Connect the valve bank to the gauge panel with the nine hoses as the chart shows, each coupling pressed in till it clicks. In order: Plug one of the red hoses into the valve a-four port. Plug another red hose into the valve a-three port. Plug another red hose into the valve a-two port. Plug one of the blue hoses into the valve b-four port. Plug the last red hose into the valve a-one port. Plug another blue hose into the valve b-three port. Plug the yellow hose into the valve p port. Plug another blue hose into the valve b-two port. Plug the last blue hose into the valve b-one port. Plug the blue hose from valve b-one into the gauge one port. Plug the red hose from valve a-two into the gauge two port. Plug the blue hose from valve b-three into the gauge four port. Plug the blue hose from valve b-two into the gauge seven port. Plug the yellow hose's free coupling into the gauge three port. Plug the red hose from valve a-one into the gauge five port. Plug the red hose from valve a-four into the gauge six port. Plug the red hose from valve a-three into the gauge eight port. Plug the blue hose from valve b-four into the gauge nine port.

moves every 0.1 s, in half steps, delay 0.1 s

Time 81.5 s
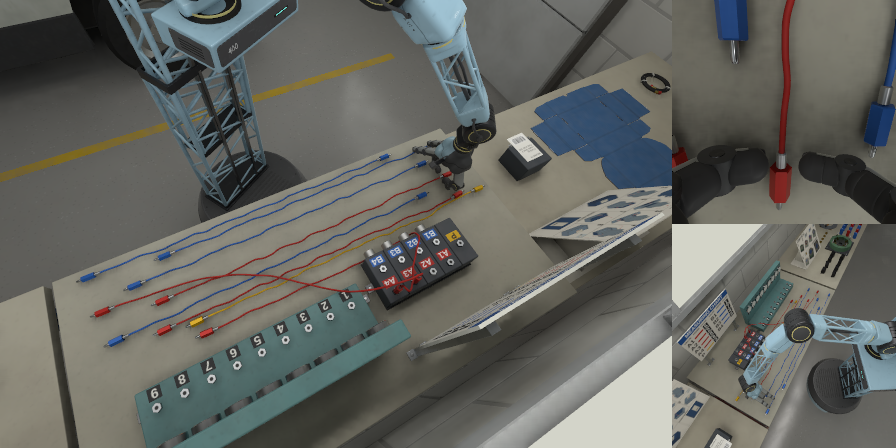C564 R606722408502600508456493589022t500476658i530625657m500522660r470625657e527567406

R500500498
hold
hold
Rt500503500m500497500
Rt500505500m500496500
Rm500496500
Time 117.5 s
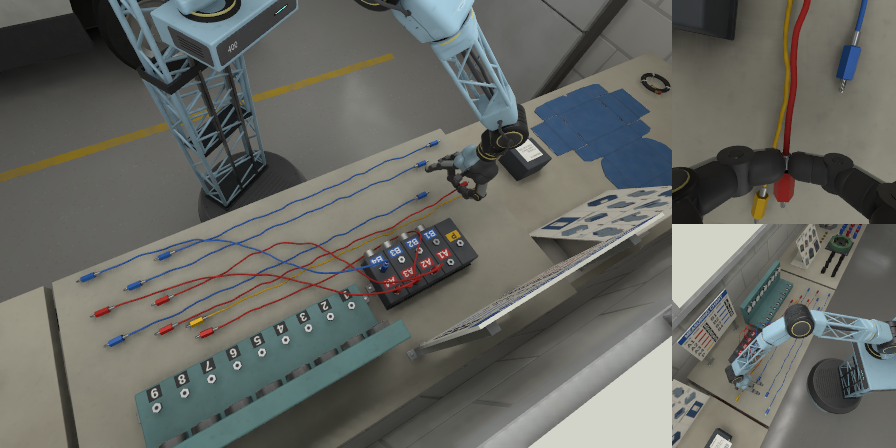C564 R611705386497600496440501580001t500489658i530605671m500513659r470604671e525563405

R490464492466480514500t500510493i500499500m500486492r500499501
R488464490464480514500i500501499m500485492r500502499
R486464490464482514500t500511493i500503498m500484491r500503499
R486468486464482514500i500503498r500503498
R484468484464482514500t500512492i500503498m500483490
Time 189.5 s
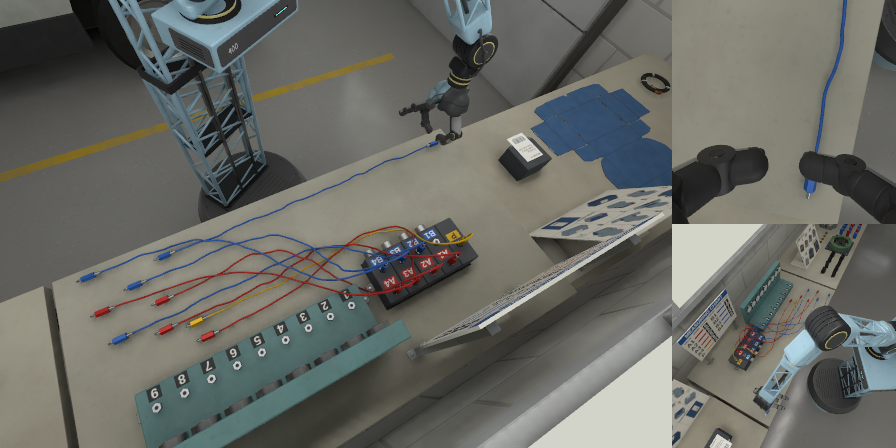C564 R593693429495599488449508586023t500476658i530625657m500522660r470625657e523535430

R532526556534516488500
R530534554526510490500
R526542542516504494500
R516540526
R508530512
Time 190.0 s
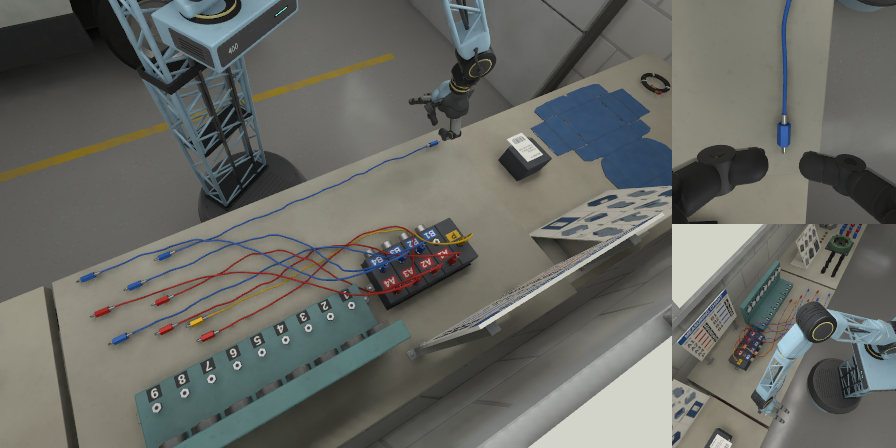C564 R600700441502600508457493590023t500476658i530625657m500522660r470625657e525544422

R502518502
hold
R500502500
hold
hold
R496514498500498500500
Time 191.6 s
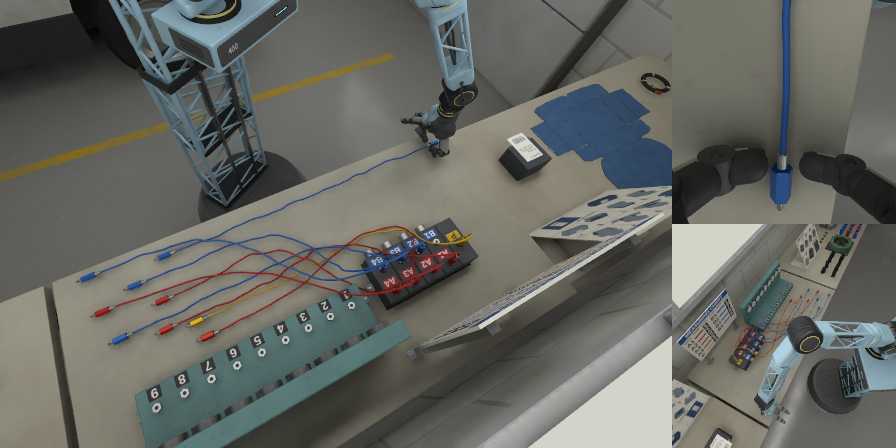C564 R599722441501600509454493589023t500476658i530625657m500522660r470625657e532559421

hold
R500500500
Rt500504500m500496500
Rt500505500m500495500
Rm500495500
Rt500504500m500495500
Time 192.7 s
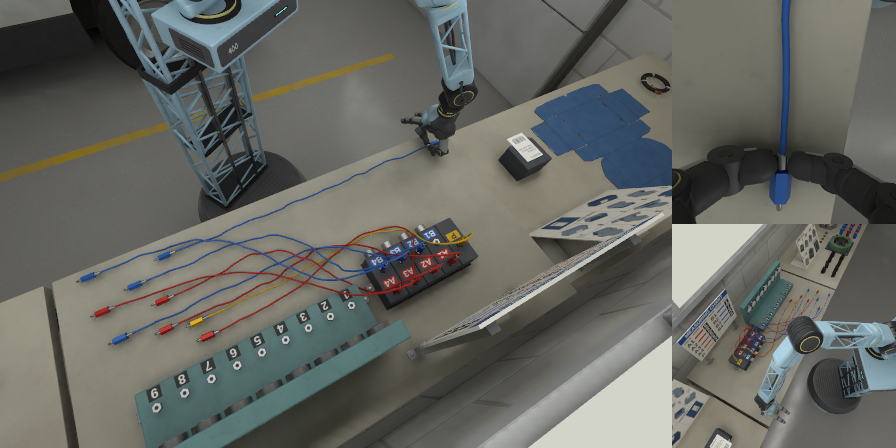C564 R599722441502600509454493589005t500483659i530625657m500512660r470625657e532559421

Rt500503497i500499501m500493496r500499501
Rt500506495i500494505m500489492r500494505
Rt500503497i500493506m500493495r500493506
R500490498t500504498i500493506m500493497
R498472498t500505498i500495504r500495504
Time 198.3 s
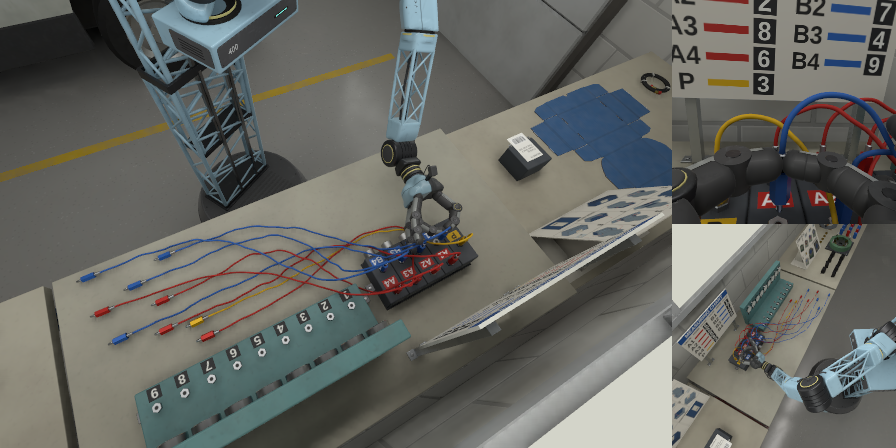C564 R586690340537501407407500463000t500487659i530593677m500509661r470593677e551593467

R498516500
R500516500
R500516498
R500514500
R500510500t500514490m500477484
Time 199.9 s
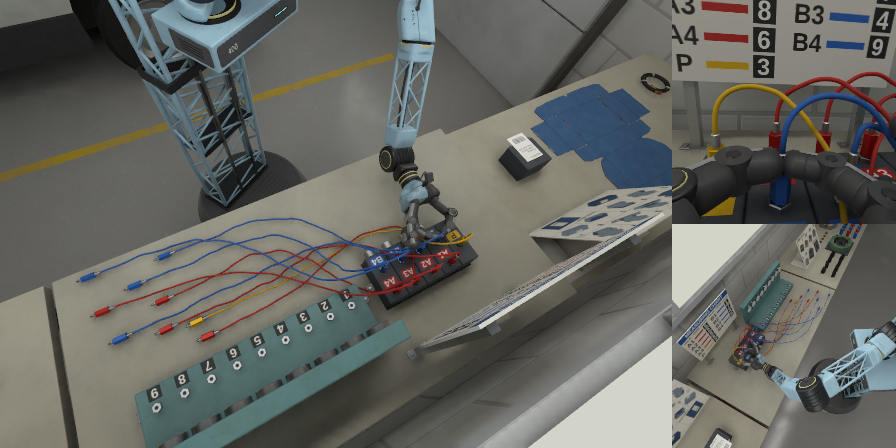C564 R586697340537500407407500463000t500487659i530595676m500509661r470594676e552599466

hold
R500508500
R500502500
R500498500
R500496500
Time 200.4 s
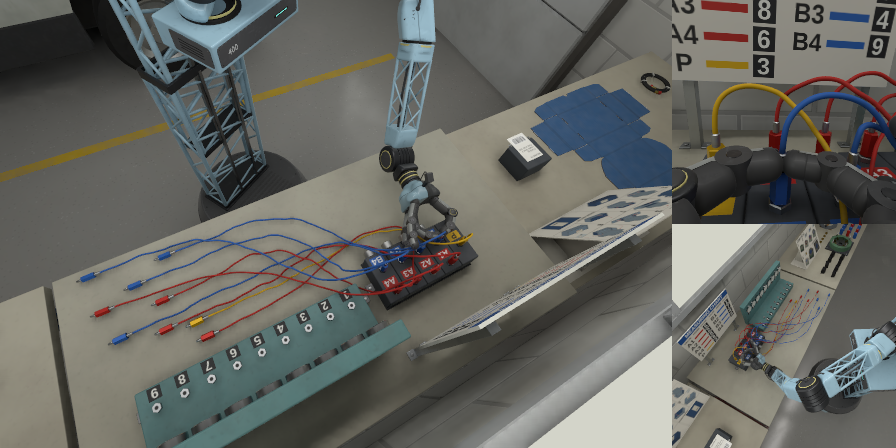C564 R586697340537501407407500463000t500487659i530595676m500509661r470594676e552598466

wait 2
Rt500520485i500502499m500468474r500503499
Rt500509492i500514493m500484486r500514493
Rt500495498i500519489m500505497r500522488
Rt500489500i500525484m500513499r500519488
Rt500488500i500519486m500514500r500521486
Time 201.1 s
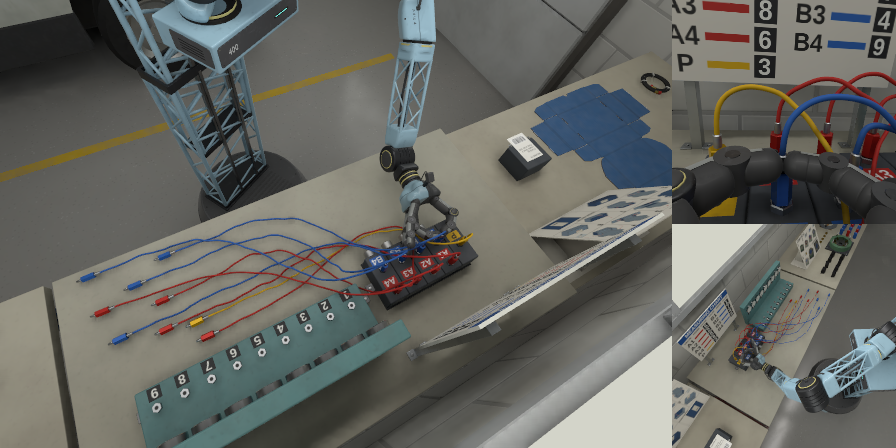C564 R587696340537501407407501463006t500484657i530613666m500513659r470602674e552598466

Rt500491501m500512501r500523483
Rt500496500i500505496m500504500r500525481
Rt500499500r500526479
R484502508m500498500r500526478
R478500526r500526478e500488514
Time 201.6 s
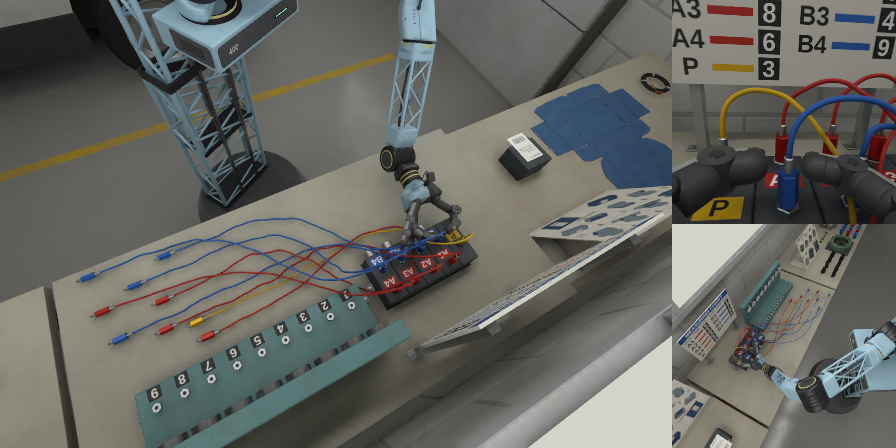C564 R588696341539501408408502461024t500476658i530625656m500523660r470606671e552598467

R474500554r500528476e500484532
R487496580r500514487e498474554
R501498602502500502500r500499501e497472570
R517492610502494502500r500496504e495470570
R529484610506492496500r500494506e491456568
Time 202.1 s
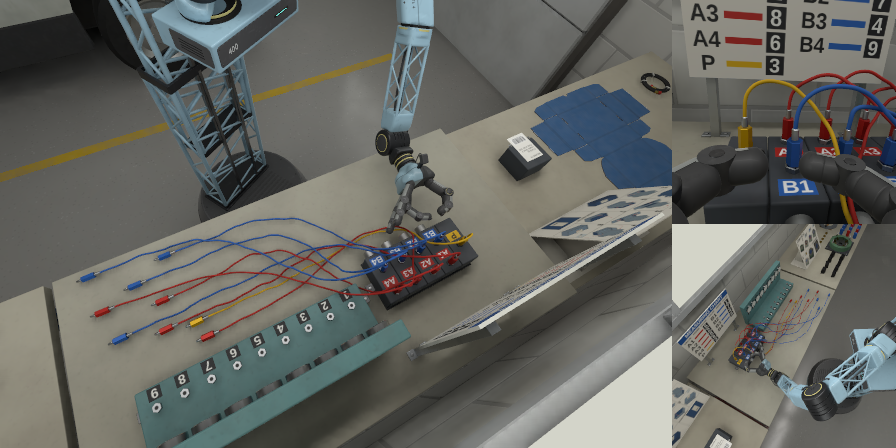C564 R585695360539502408408500461023t500476658i530625657m500522660r470628653e551592480

R541484608514490490500e488448556
R549478600520490482500e486438540
R547468588524492476500
R539460570528498474500
R531448558528500474500
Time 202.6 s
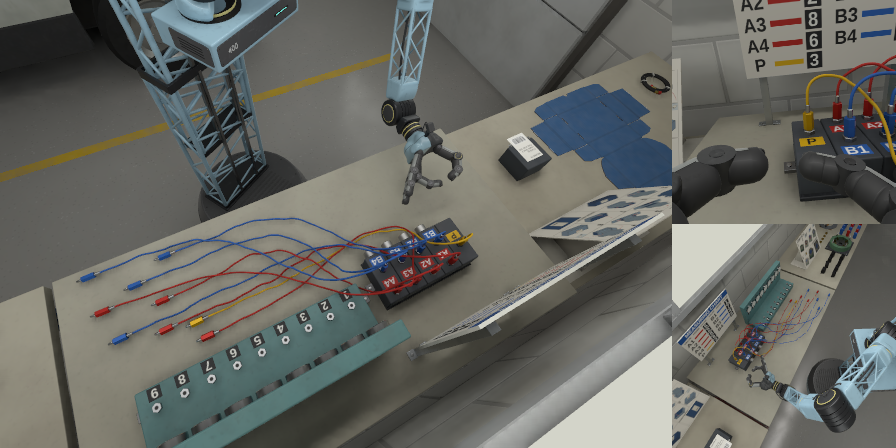C564 R596688384546511412412522457023t500476658i530625657m500522660r470625657e547575489

R520436546528504472500
R508430534530506472500
R498426524530508474500
R488428516530510474500
R480428508528512474500
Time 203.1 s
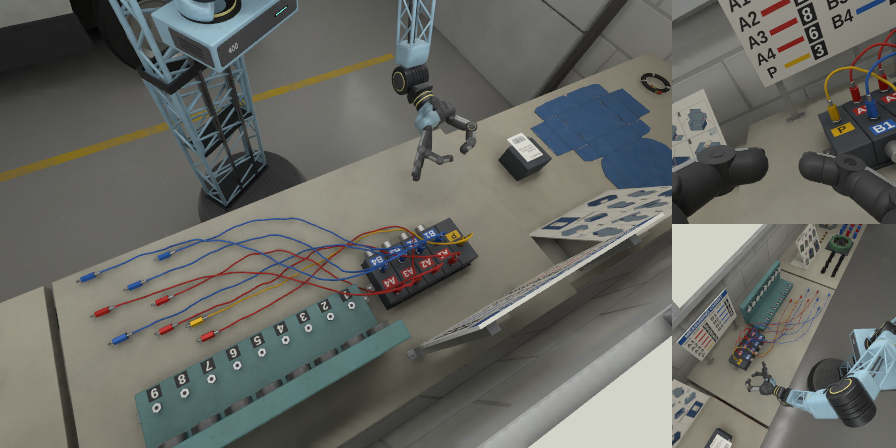C564 R598672393545522413419551471023t500476658i530625657m500522660r470625657e539550488

R474432502528512474500
R464436494528514476500e446404462
R456440488528516476500
R450446482528518478500
R446454480528518478500
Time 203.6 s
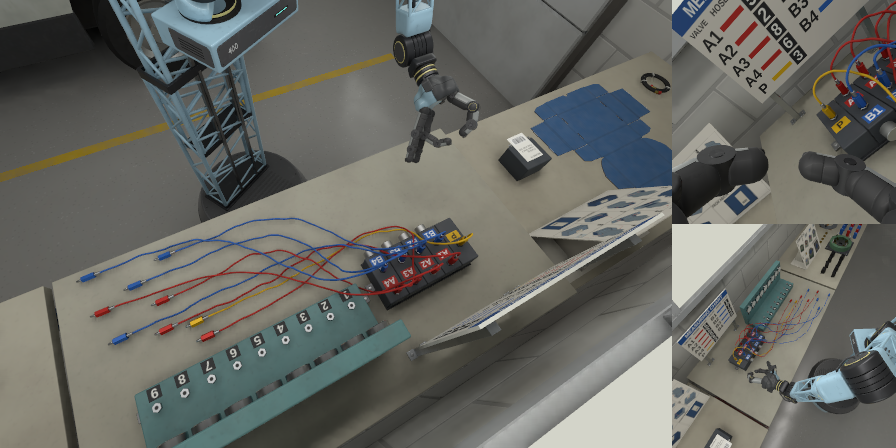C564 R588656392540533415431572495022t500476658i530625657m500522660r470625657e525527479

R440460477528520478500
R436468475526520478500
R434472475526522480500
R432478475526522480500
R432480473526524480500
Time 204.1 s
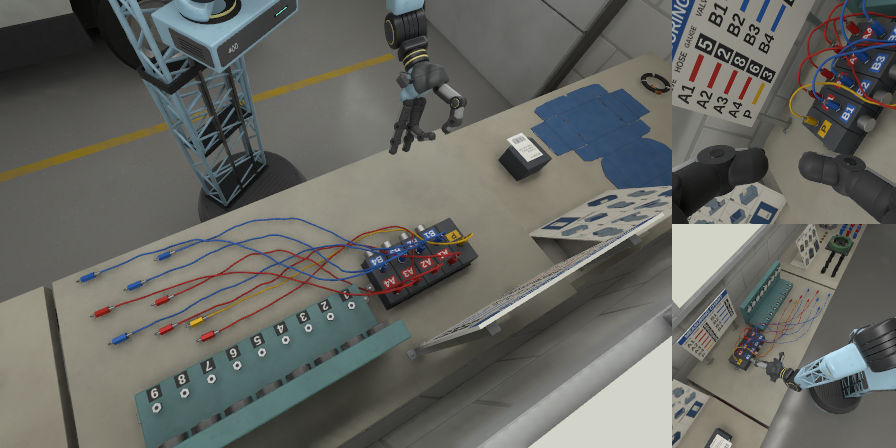C564 R573648386533546417448582524022t500476658i530625657m500522660r470625657e511511470

R428484471526524480500
R430486473526524480500
R430490475524526480500
R430492475524526480500
R428494475522526480500
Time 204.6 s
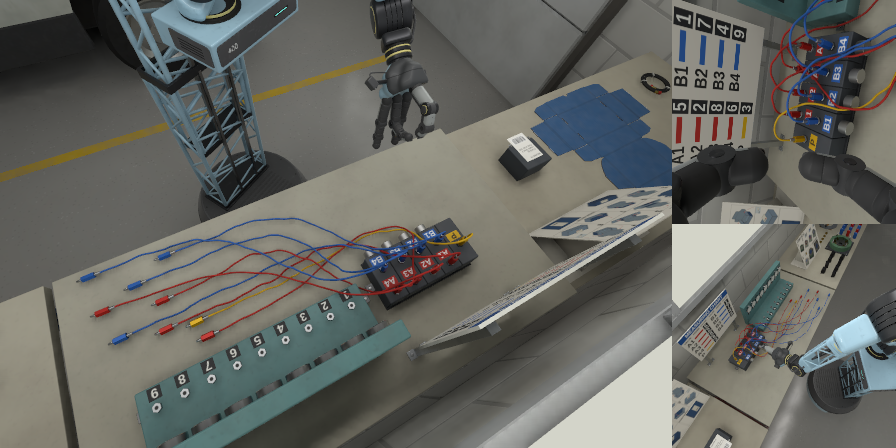C564 R555646379526557422471581550022t500476658i530625657m500522660r470625657e498501461

R428494475522526480500
R428496477522528480500
R430496477522530482500
R430498477520530482500
R430498475520530482500
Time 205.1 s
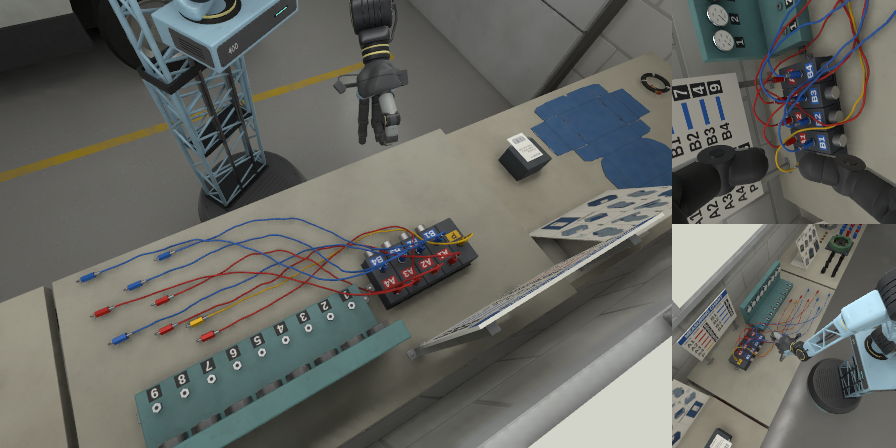C564 R537645373519567428499573568022t500476658i530625657m500522660r470625657e485494455

R430500477518530480500
R430500477518530480500
R430504479518530482500
R430504479518532482500
R432504477516532482500
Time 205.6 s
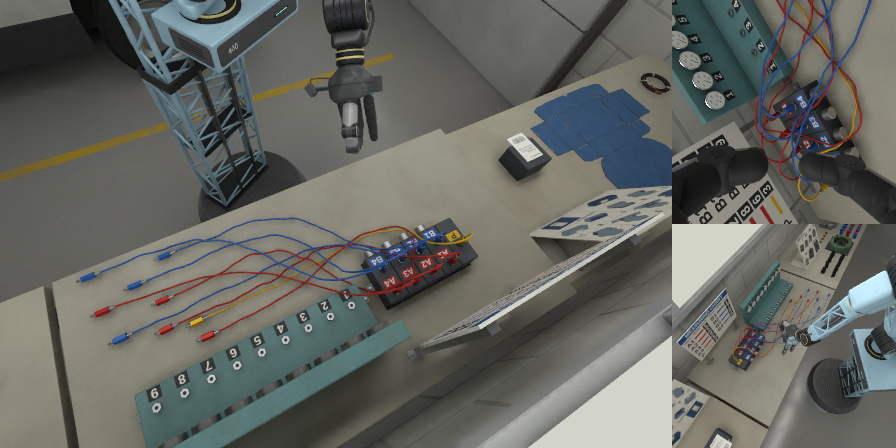C564 R519645368513575435530559575022t500476658i530625657m500522660r470625657e475490450

R432502477514532482500
R432504479514532482500
R432506479514534482500
R432506479514534484500
R432508479514534484500
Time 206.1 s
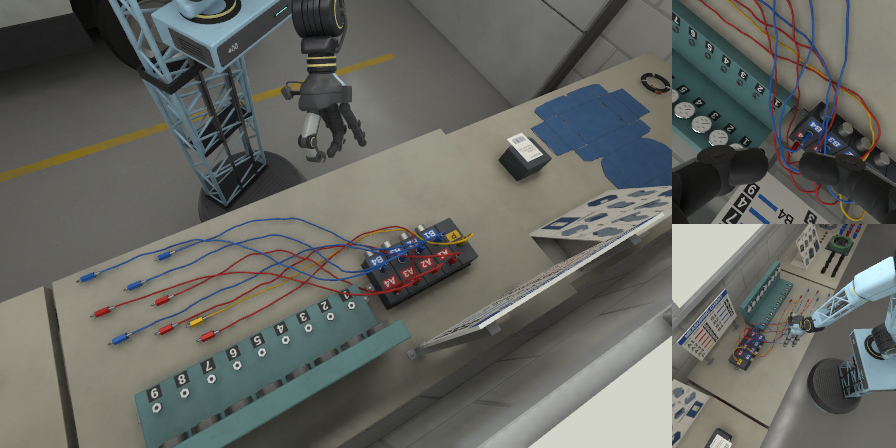C564 R502646362508581442559543568022t500476658i530625657m500522660r470625657e466487446

R432508481514534484500
R432510481512534484500
R434510481512534484500
R434510481512536484500
R434510479510536484500
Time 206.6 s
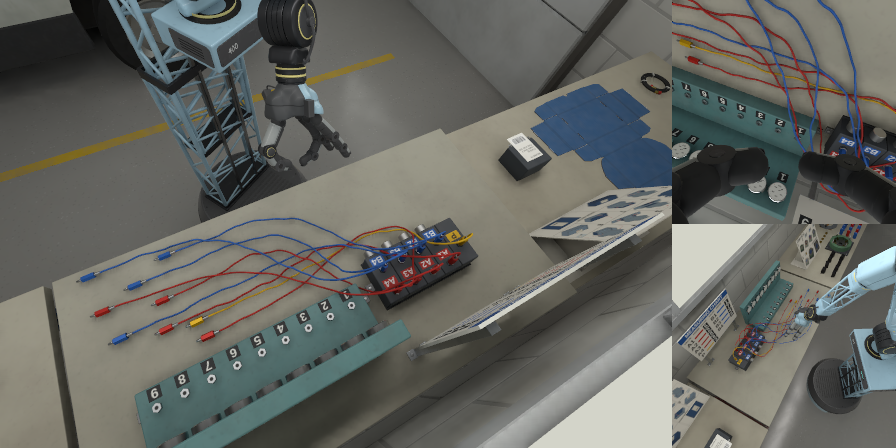C564 R486649358504586449582526551022t500476658i530625657m500522660r470625657e460487441

R434512479510536484500
R432514481510536486500
R434514481510536486500
R434514481510536486500
R434516481510536486500
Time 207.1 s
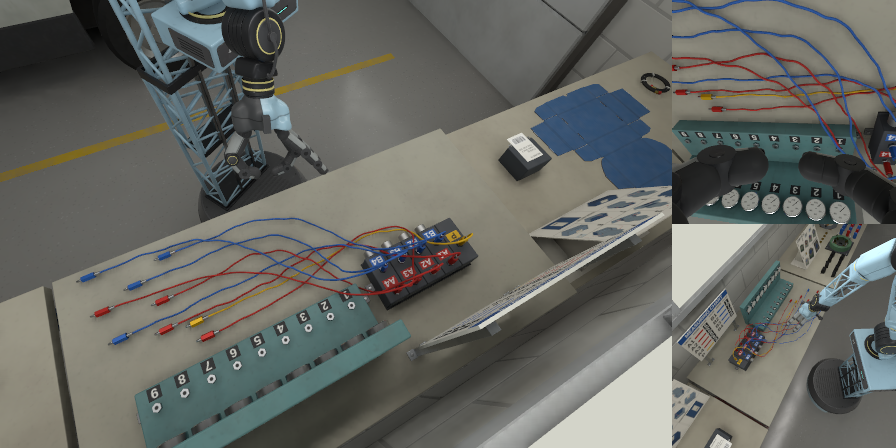C564 R469652353501590456596511524022t500476658i530625657m500522660r470625657e455487435

R434518481508536486500
R434520481508538488500
R432518481508538488500
R434520481508538488500
R434522483508536488500e514518462
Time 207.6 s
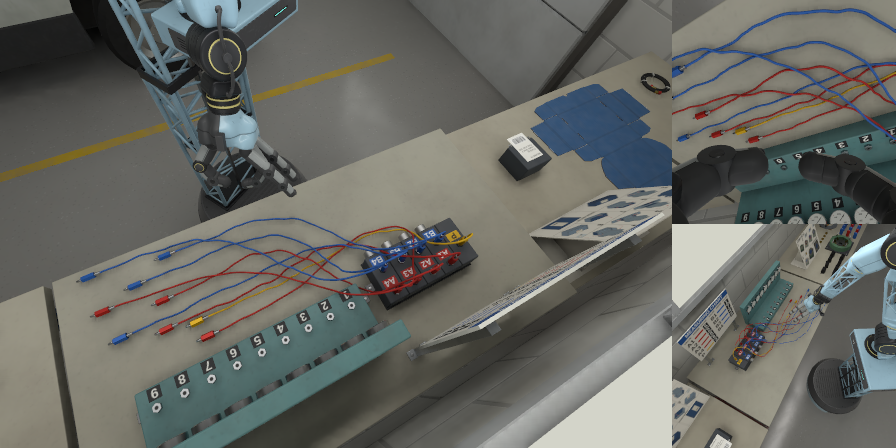C564 R453656348498593463600499492022t500476658i530625657m500521660r470625657e455490427

R432524481508536488500e514522456
R434526481508538488500e516524454
R436530481508538488500e516528450
R434532483510538488500e514532446
R432534481510536488500e509536440
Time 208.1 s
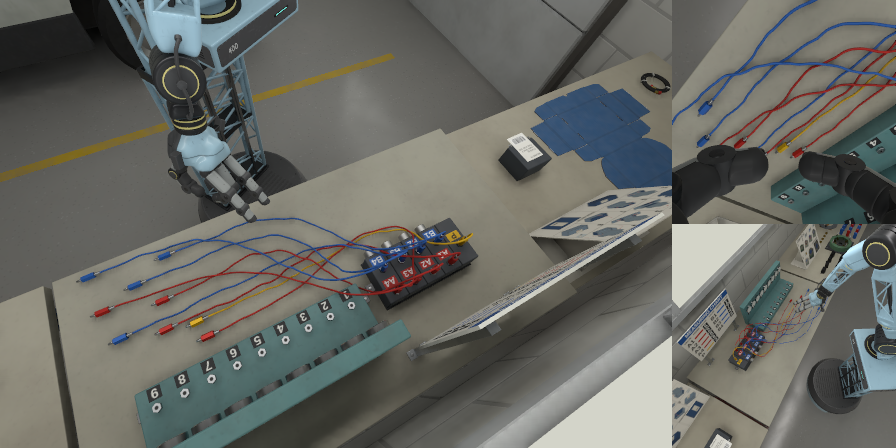C564 R436663343498596471591490460022t500476658i530625657m500522660r470625657e459496415

R432536481508536490500
R434538481508538490500
R436542483508538490500
R434546481510538490500
R434552483510536490500
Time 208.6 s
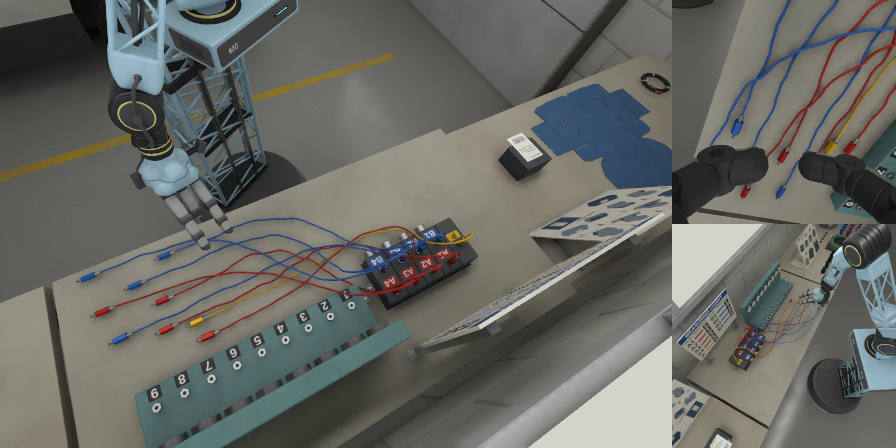C564 R419674338499598479572486432022t500476658i530625657m500522660r470625657e460507398

R432560481510536490500
R430570481510534492500
R430580481510528494500
R436584483510520498500e473586416
R448578486508512502500e475576430
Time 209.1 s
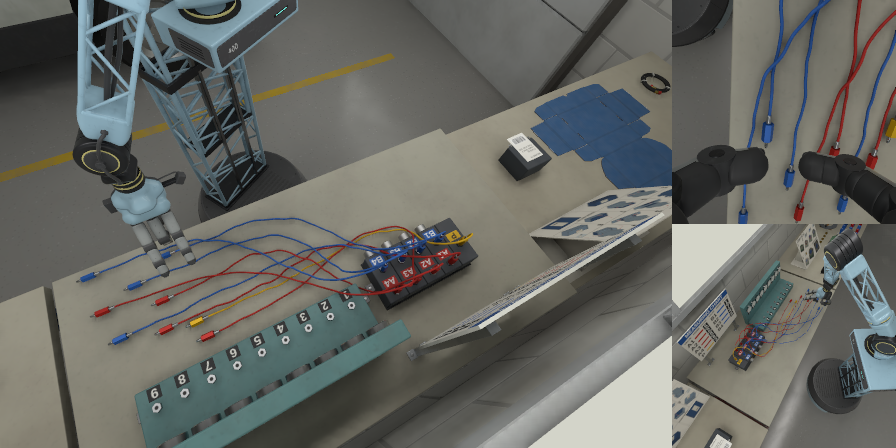C564 R402692334501599489551490415022t500476658i530625657m500522660r470625657e456527377

R464564492
R480542496502502502500
hold
R498504500
hold
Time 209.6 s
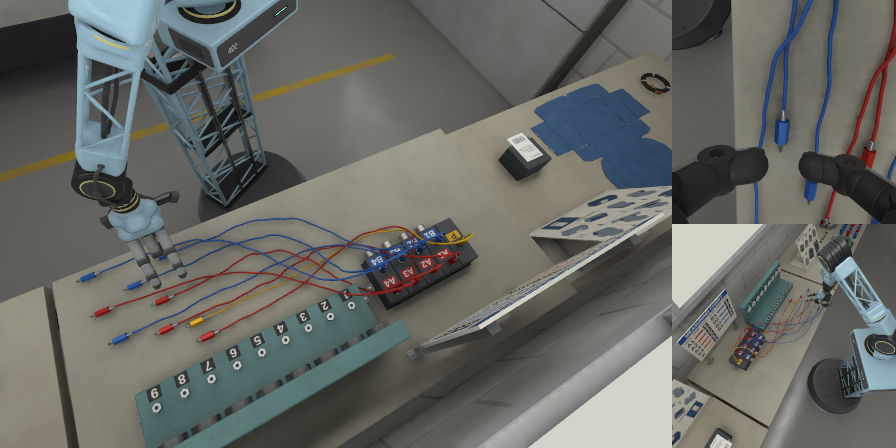C564 R397702333499600492549493413022t500476658i530625657m500522660r470625657e453536369

hold
R498506498
R498514498
R498512500
hold
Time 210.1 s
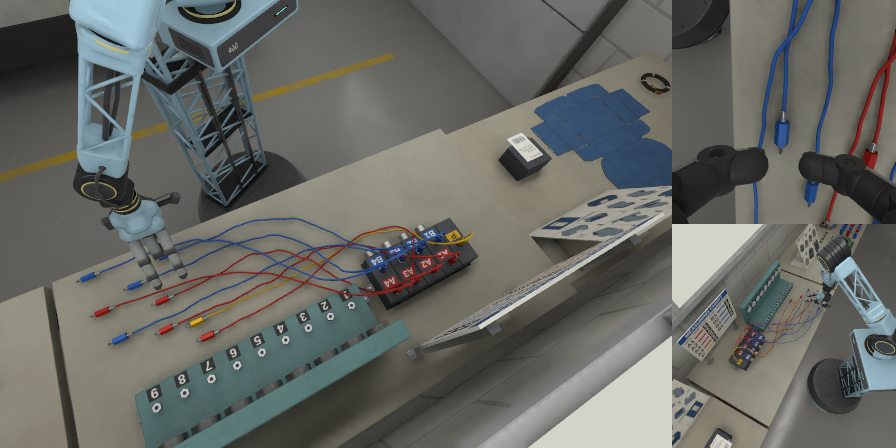C564 R397704332499600491549493413022t500476658i530625657m500522660r470625657e453537368

hold
hold
hold
R504516498
R508534500
R510556500500502502500
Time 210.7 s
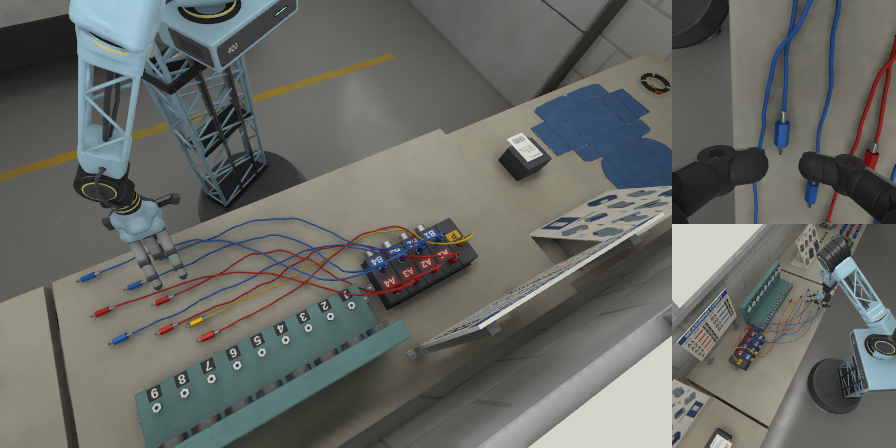C564 R397705332499600491549493413022t500476658i530625657m500522660r470625657e452540367

R510566500
R506566500
R504556500498502500500
R500540500
R502526500
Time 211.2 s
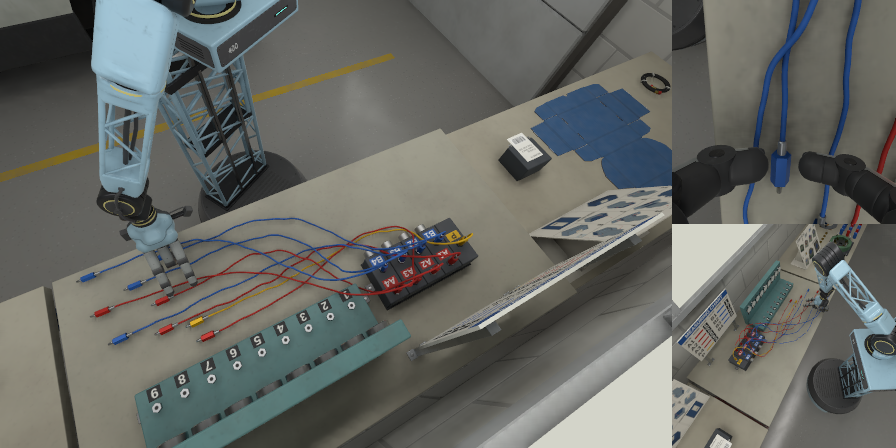C564 R399720332498600491547493412022t500476658i530625657m500522660r470625657e451550360

R502512500
R500504500
Rt500500501
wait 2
R502504498
hold
Rt500500502
R502504498
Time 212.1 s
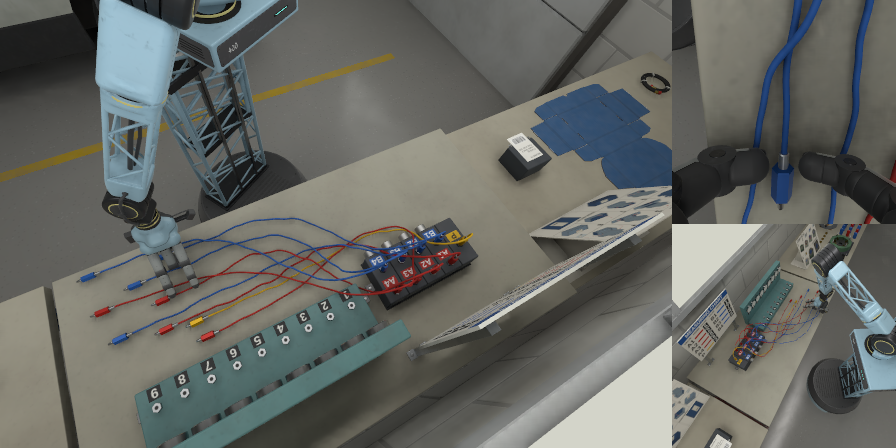C564 R399723332498600491547493412021t500477657i530625657m500522660r470625657e450552360

hold
Rt500499502
hold
Rt500502501m500497500
Rt500504501m500495500
Rt500499501m500495500
Rm500495500
Rm500495500
Rt500498501m500495500
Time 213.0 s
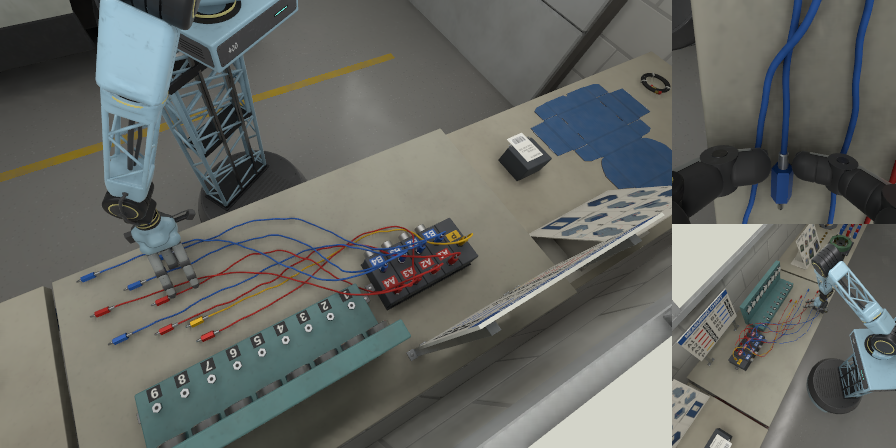C564 R399723332498600491547493412014t500478657i530625657m500515660r470625657e450552360

Rm500495500
Rm500495500
Rm500495500
Rm500495500
Rm500495500
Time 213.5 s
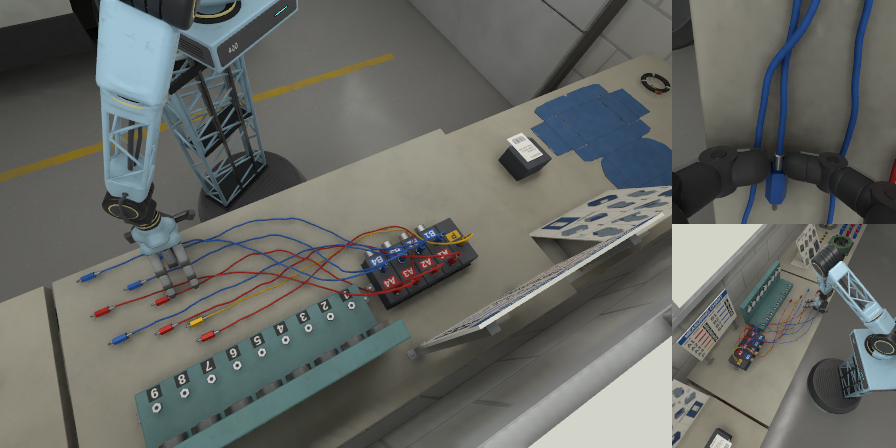C564 R399723332498600491547493412007t500477656i530625657m500508660r470625657e450552360

Rm500498500
Rt500509497i500496503m500487492r500497503
Rt500518492i500493506m500476481r500493506
Rt500524487i500493506m500468472r500493506
Rt500523488i500492506m500470475r500492506
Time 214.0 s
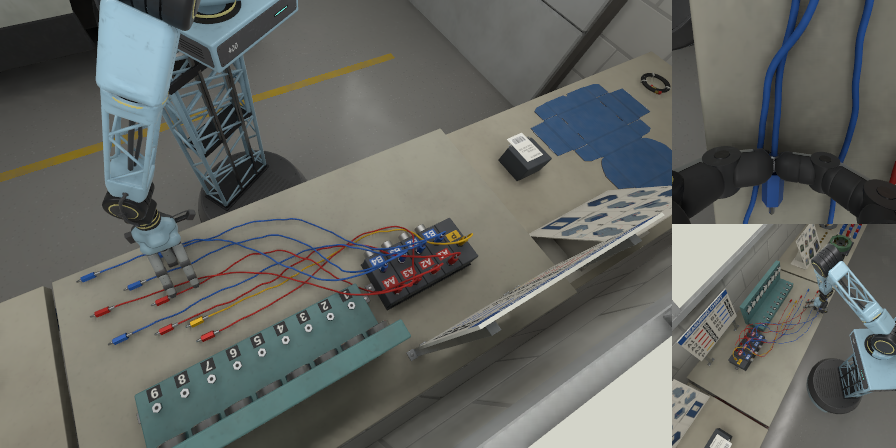C564 R399723332498600491547493412000t500481656i530619661m500504659r470619662e450552360

R502496498i500492506m500469474r500492506
R502486500t500522487i500492506m500468473r500492506
R500474500t500523486i500492505m500467471r500492505e498476512
R500464500t500520488i500492505m500469475r500492505e500468516
R500462500t500517490i500492505m500473480r500492505
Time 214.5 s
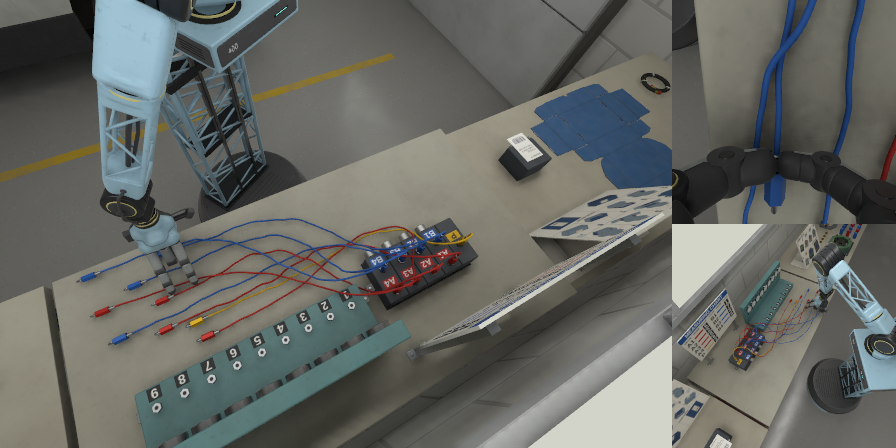C564 R399718332498600491547493412000t500483658i530607670m500505661r470608670e450548362

R500464500t500514492i500492505m500478484r500492505
R500474500t500512494i500492505m500482488r500492505
Ri500494503r500493504
Ri500497501r500496502
Rm500481487r500499500
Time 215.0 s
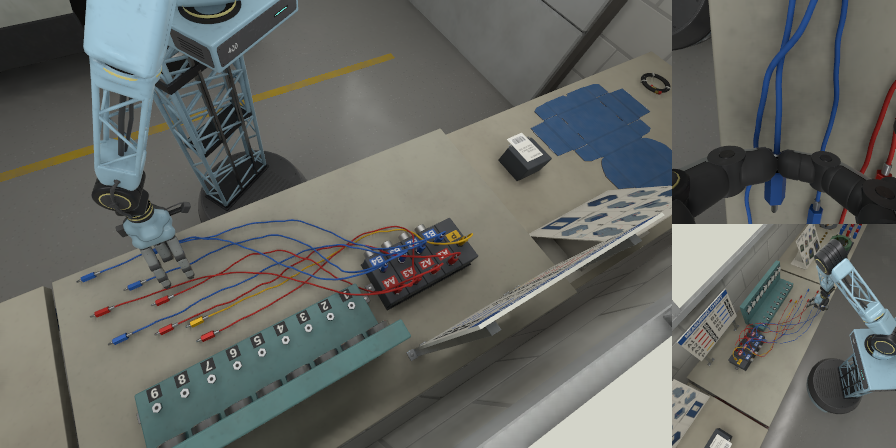C564 R399713332498600491547493412000t500483659i530597676m500505661r470598676e452544364

Ri500499500
R500496500i500498501r500500499
R508482500498504496500i500497501r500498500
R516466500496508492500
R528456500492514486500
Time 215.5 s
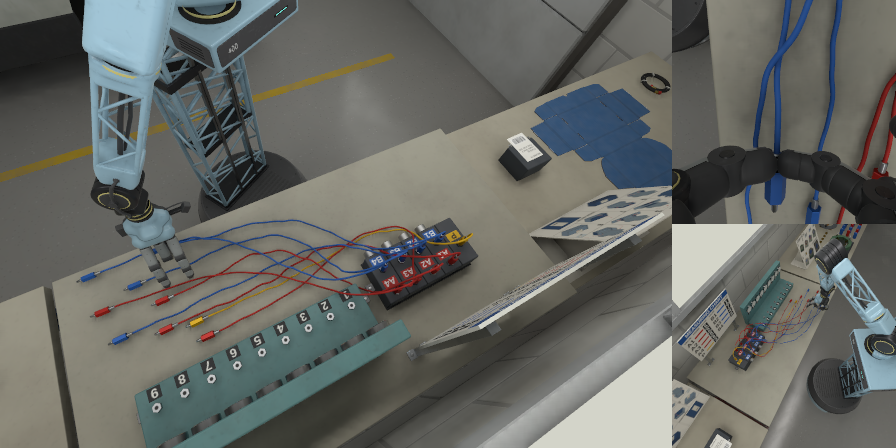C564 R400710332500599490545491411000t500483659i530594677m500505661r470595676e451541366

R538454500490522480500
R542460498490528476500
R540468498490528474500t500515491i500501500m500478484r500499501
R540472498490528474500t500517490m500475481
R542474498492530472500t500519488m500472477
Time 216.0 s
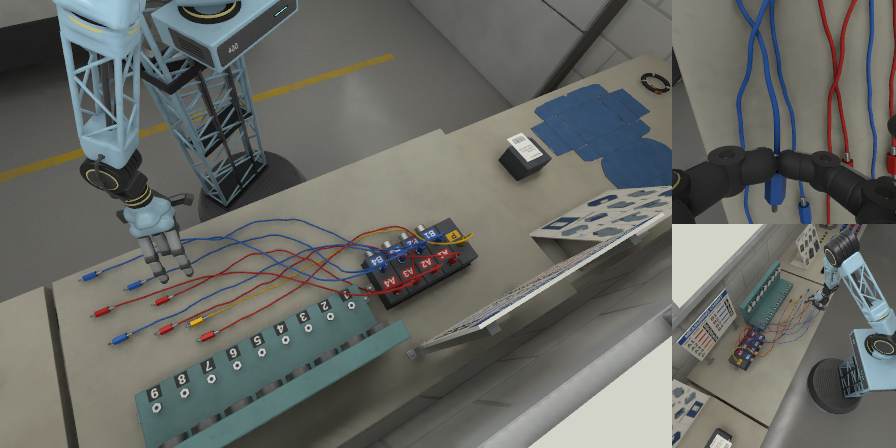C564 R410701331515597479521476405000t500483659i530595676m500505661r470595676e444530371

R544474498492530472500i500499500
R546476500492528472500
R550478498492528472500t500521486m500469474
R554478498492528470500t500523484m500467470
R556480498492528470500t500524483m500465468
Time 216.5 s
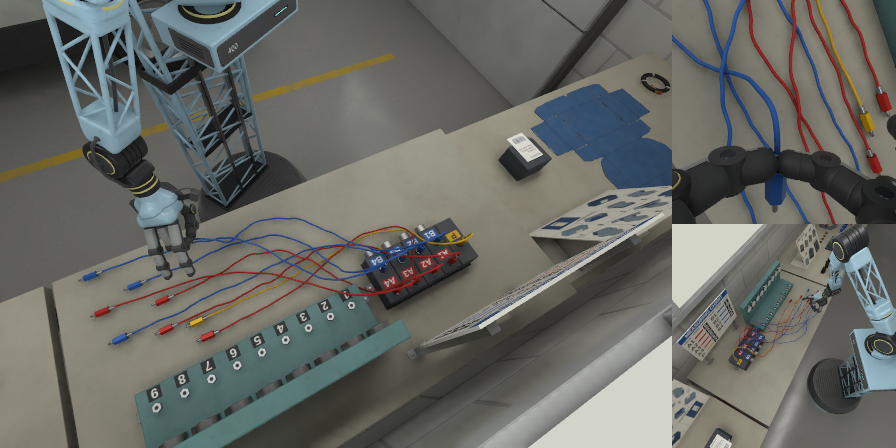C564 R423694330530589467490468406000t500483659i530594677m500505662r470594677e439525374

R558480497492528470500
R562482497494528470500
R566482495494528470500
R568484495494526470500t500522485m500468472
R572484495492526470500t500524483m500465468
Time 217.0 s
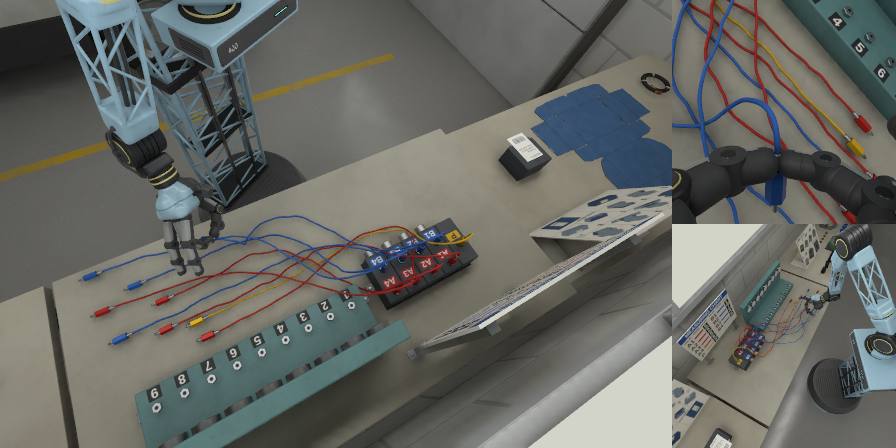C564 R439689329542578453460470414000t500483659i530594676m500505662r470594677e437524375

R578484495492526470500
R584484495490526470500
R588484493490526470500
R592486491488526470500
R600486489486524470500t500522484m500467470e544534482
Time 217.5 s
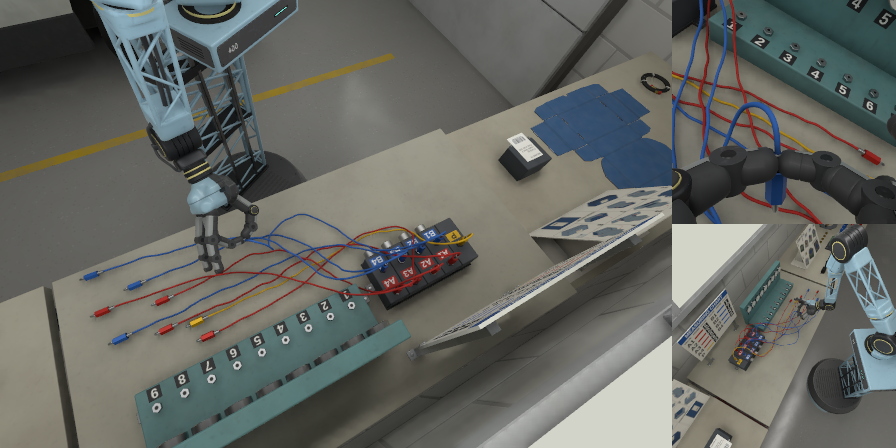C564 R460685327547562438435477428000t500483659i530594676m500505662r470594677e443527373

R606488489484522470500t500523484m500466470e554542480
R610488487482522470500t500524483m500465468e558548479
R610490485480522470500e560556477
R610490483478520470500e562564475
R610492479476518470500
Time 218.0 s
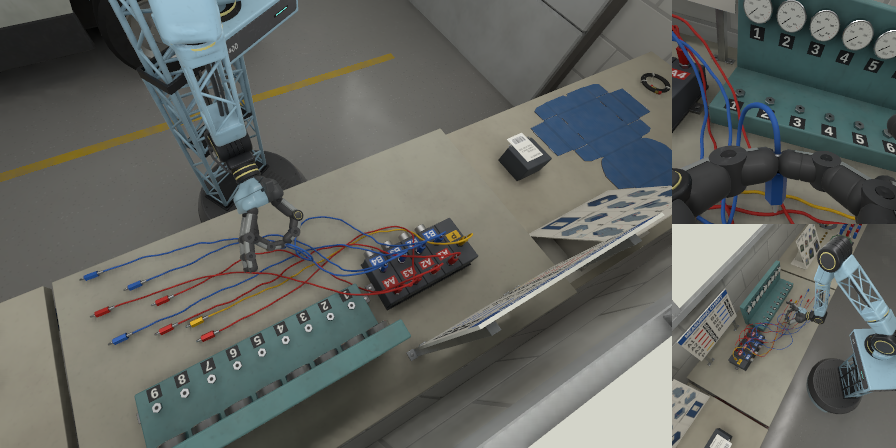C564 R487681323546540421418486445000t500483659i530594676m500505662r470594677e457538369

R604496475474518472500
R598498473472518472500
R592502467472518474500
R588506457472516474500
R579512439476512478500
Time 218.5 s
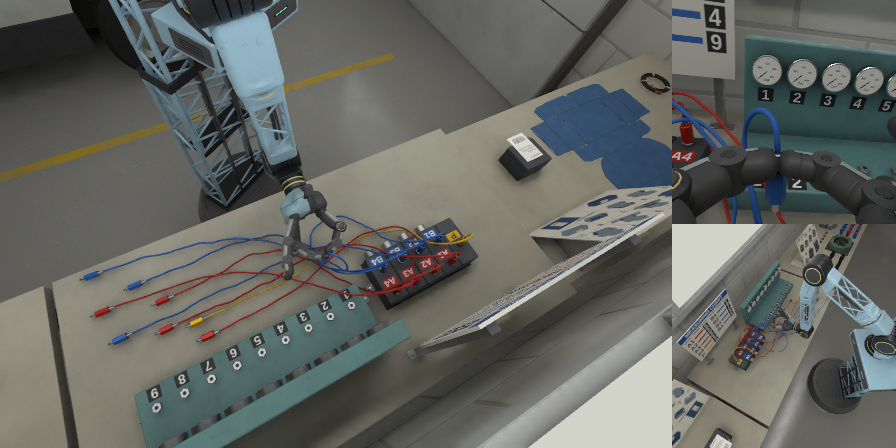C564 R510680315539512409408496460000t500483659i530594676m500505662r470594677e470558363

R573518423480506482500
R559524417
R545530424
R530532444
R516530466
